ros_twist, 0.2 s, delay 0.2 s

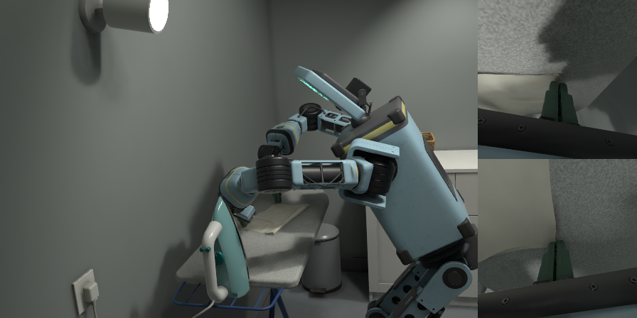R 477 -168 899, -5 -20 -98, 97 -26 1, 1. L 542 107 903, 5 -65 -76, 92 -27 29, 2. Camera -11 1803 1552, 30 -93 -22, -95 -29 -9

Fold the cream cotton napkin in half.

right_twist: {linear: {x: 0.000, y: 0.000, z: 0.000}, angular: {x: 0.00, y: 0.00, z: 0.00}}
right_gripper: {position: 0.024}
left_twist: {linear: {x: 0.002, y: 0.000, z: 0.000}, angular: {x: 0.00, y: 0.00, z: 0.00}}
left_gripper: {position: 0.024}
